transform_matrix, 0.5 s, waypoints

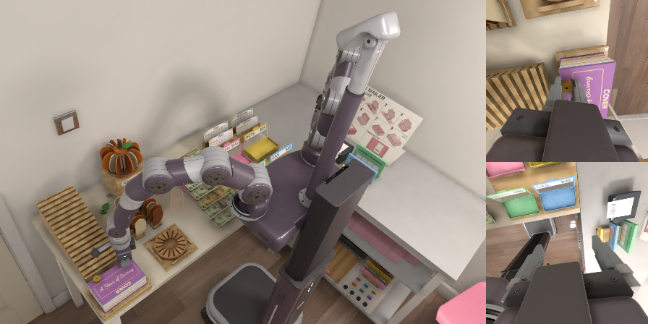R 206 -421 371, 0 0 -100, 1 -100 0, 94. L 300 541 111, -1 0 -100, -95 32 1, 23. Base. Camera -409 866 1434, 43 -55 -71, -69 -71 13
right matrix: 1.000 0.008 0.002 0.206 0.008 -1.000 0.004 -0.421 0.002 -0.004 -1.000 0.371; gripper: 0.094
left matrix: -0.319 -0.948 -0.008 0.300 -0.948 0.319 -0.004 0.541 0.007 0.006 -1.000 0.111; gripper: 0.023
base: 0.000 0.000 0.000

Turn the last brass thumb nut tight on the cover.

left matrix: -0.351 -0.937 -0.005 0.301 -0.937 0.351 0.000 0.542 0.002 0.005 -1.000 0.111; gripper: 0.033
